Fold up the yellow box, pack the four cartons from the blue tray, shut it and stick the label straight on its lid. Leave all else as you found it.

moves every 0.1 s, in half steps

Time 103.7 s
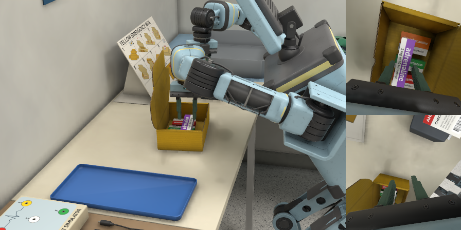C525 R519671705494599491595508529040e575631764 L504694652497599485401500516042e518629585

R483490495498516495500 L502398473
R480490496498516495500 L502418441507496499500e514458428
R480488496498516495500 L507436412512494498500e514466394
R481488494498518495500 L508446398514494497500e516482379
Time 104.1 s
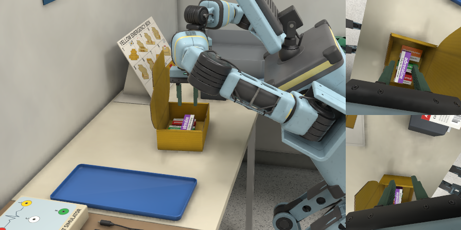C525 R515669704497599490598505517040e571629761 L505675640498600490401500514042e521620570

R483488493498516495500 L509452402512496496500e520494385
R488492497497510497500 L505472439507498499500e515498431
R496498500 L501490481e507498477
R499502502500500500500
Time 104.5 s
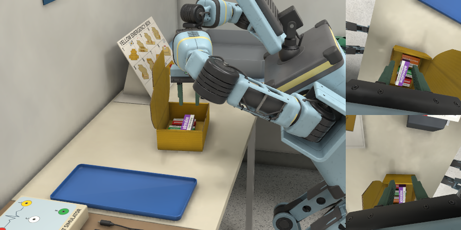C525 R513667703499599488600502509040e570629760 L507669627499600497401500512042e524619554

hold
hold
hold
hold
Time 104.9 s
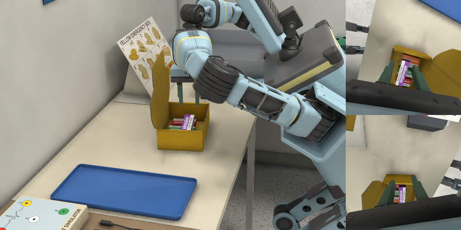C525 R513667703499599489600502509040e570629760 L507669627500600496401500512042e524619554

R500500500
hold
hold
B499502498
B495509492
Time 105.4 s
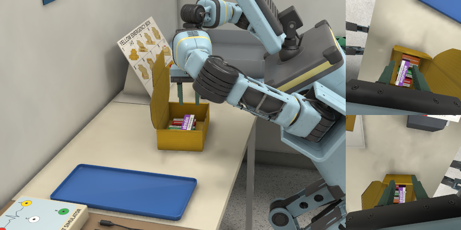C525 R513667703499599489600502509040e570629759 L507669627500600496401500512042e524619554

L501500498 B489517483
B484524476
B482528473
B482528473
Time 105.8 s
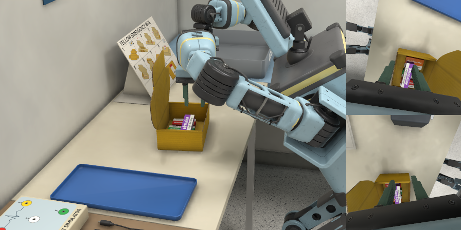C525 R524667699498599489600502502040e582629752 L512669624499600496402500519042e523619551

B484524476
B489517483
B495508492
hold
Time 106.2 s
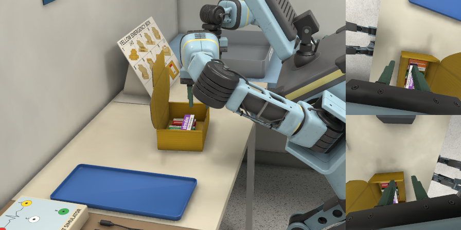C525 R530667696497599489600502497040e592629746 L514669621499600496403500523042e523619548

hold
hold
hold
hold
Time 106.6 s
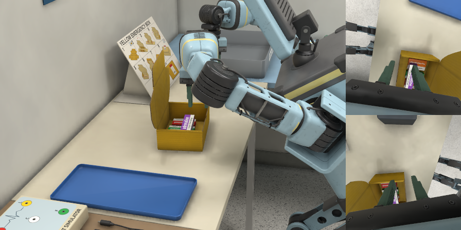C525 R529667696498599489600502497040e592629746 L514669622499600496403500523042e523619548

hold
hold
R462478498499504497500 L466476493505498498500
R425454494497508497500 L431450485510498496500
R407446491497510497500 L414442479515496495500
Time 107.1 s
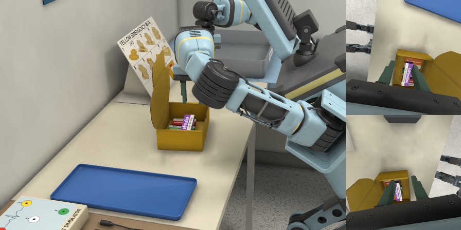C525 R521662696499599488600501495040e586627741 L507663620501600500403501522042e523620546

R409448492499510497500 L417444482515496495497
R414456494499508497500 L422450490512498496500
R419466493499506497500 L424460496510498497500
R421484494499506497500 L427478505507498499500e497498535
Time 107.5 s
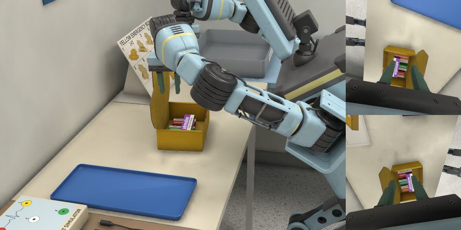C525 R503653694501599486599498488040e572623725 L489653618504599509402502520039e522621548

R426502492500506500500 L433500516507498499500
R432512492500504500500 L440512526
R448512495 L454512523502498501500
hold
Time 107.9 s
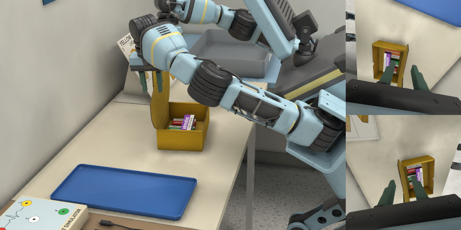C525 R489654693502599485599496486040e560625708 L477654622506599513402503519039e520623558

L495500502502500501500
L502498501
hold
hold
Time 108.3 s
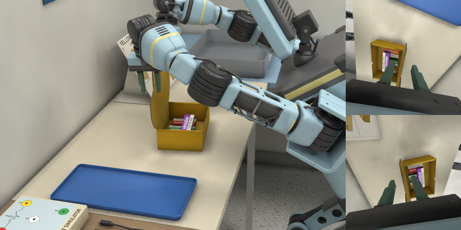C525 R488654693501599486599497486040e560625707 L476654622505599513402503519039e520623558

R497500501
R499500502
hold
hold
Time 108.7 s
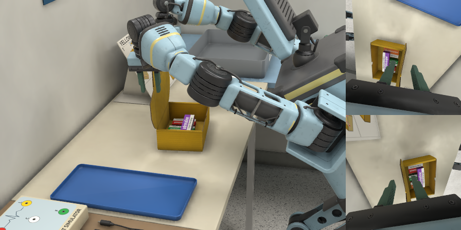C525 R488654693501599486599497486040e560626707 L476654622505599514402503519039e520623558

hold
R500524496500502500496 L500524500500494500497
R500546489499504502482 L501546503500490500483
R500550489 L501550503
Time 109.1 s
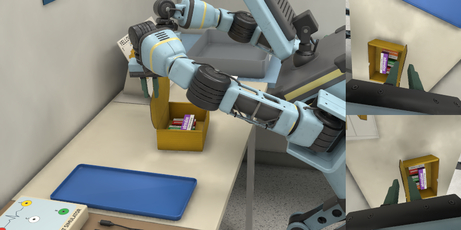C525 R488660692500599486599498484022e561628711 L476660622505599514401503515022e519625556

R500536494500502500478e504506517 L501536503498498499477
R499520497 L501518503
hold
hold
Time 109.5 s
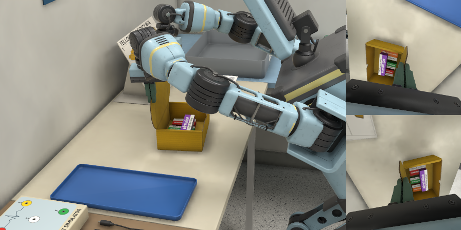C525 R488664691500599486599497483002e561628713 L477663622505599513401503515002e518627555

R501502498500504500500 L500502500500496500500
R506500496500526500500 L506502500500474500500
R513500494500548500500 L511502500499450502500
R516502493501558503500 L514502501499440502500
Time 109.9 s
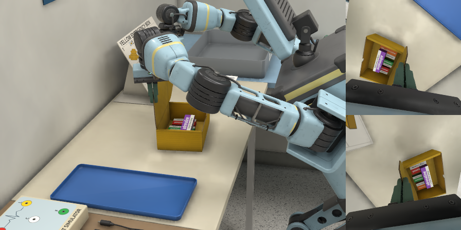C525 R489664691498599487594498465002e563627716 L478663622501599513400502496002e519626553

R514502491501562503500 L516502504499438502500e510478485
R513502490499562502500 L516504504500438500500e513474488
R513502488499562502500 L515504506499438502500e511478494
R511502487500562504500 L514504508499438502500
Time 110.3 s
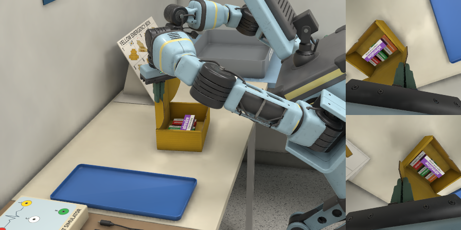C525 R493664689489599491564500423002e569624722 L482663623492599512415499448002e521621550

R512502485500562504500 L514504508501438503500e504492500
R510504485498562506500 L516504509501438503500e501498503
R510504485498562506500 L515506510501436503500e501496507
R509504484498562506500e510488502 L515506512503436503500e498500510
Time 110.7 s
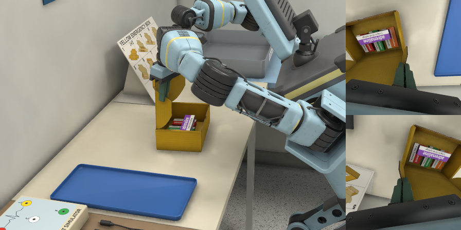C525 R495664686483598497529502404002e573620723 L485663625485598509442498418002e522619550

R509506484497562507500e506496502 L513506511504438506500e498500510
R507506483497562507500e500504504 L513506511504440506500e499502513
R509508484496558511500e500508506 L513508510506442507500e496506511
R520514488499536523500e517514533 L521516502507462520500e494512487
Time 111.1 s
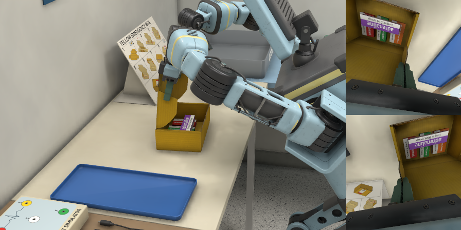C525 R498665682474596505481500402002e574619724 L489664628473596504487500401002e522619552

R533522494504514538500e535524559 L533524494507486535500e494518467
R540532497506502545500e540536568 L538532491507498546500e493524465
R540538497506500550500e541534559 L540538490506498550500e494516476
R539542498507502552500 L538542491507498552500
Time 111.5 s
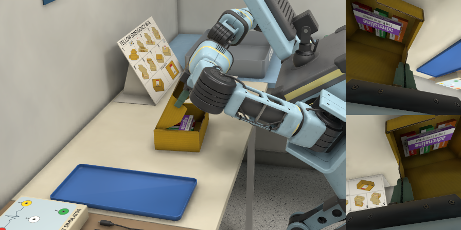C525 R505669680444582511479499402002e582625737 L496669627444583508488502401002e521623546

R537548500505502552500 L533546492507498552500
R532546500505500547500 L530544490506498550500
R522530500502500529500 L517528494503498529500
hold
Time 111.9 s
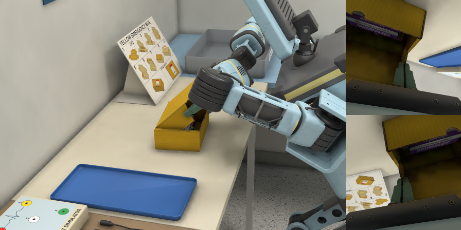C525 R512677679420558514480496402002e584631742 L503677626420559513486504401002e520623550

hold
hold
L500500496500498500514
L503494493499498497500
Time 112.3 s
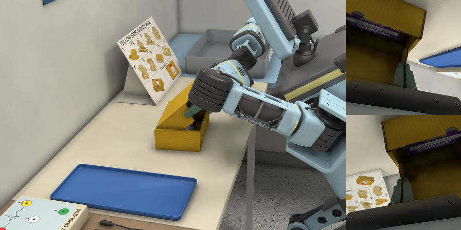C525 R512677679420558514480496402002e584631742 L503677626420559514486504401003e520624550

L523478481496496479500
L540464469495498459500
L527470453510500454500e511520414
L501482442527498459500e508556383
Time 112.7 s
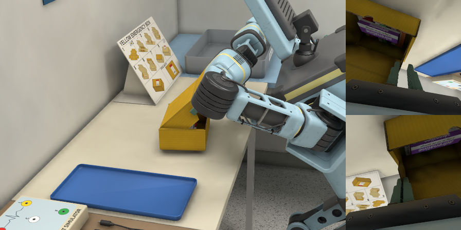C525 R513677677419559509485494401003e585631743 L509672620439577517487512402021e522624540

L487490447541492462500e516564379
L483488457549486468500e527560384
L484484465552484471500e534558393
R497508546 L483482467552482471500e539556402
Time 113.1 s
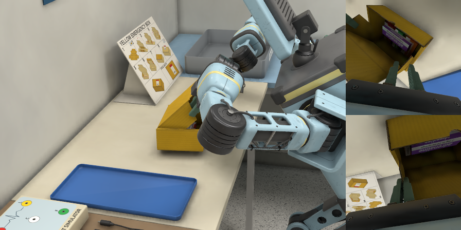C525 R512677674419558507486493401004e583631741 L509671618456579543494545411024e525637519

L481478467551482469500e544550410
L493478486554490468511
L499486504551496464500
L501488509550502462509
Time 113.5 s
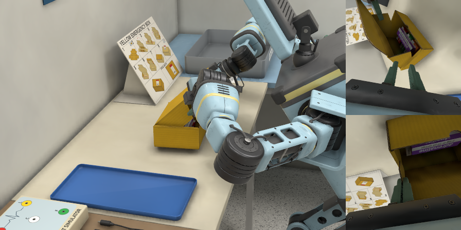C525 R512677679420558513481495402002e585631743 L507666615473565571518576438029e533648503

L504488512548506461500
L506488511546508460500
L508486512546510460500
L508486512545512458504
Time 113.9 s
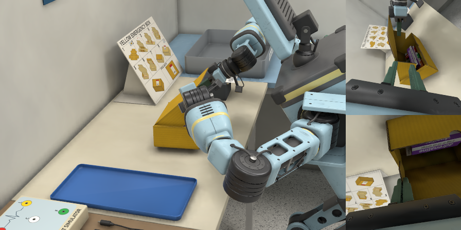C525 R512677679420558513480495402002e585631742 L508664617495541591540584464033e537657497

L508486512543514457500
L508486512543514457500
L506484511545514458500
L505484509542514461500
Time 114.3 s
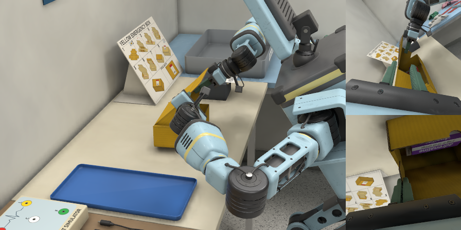C525 R512677679420558513480495402002e585631742 L510660619513509599563576485033e538668498

L503490503527510474500
L501496503510504491503
hold
L502500501
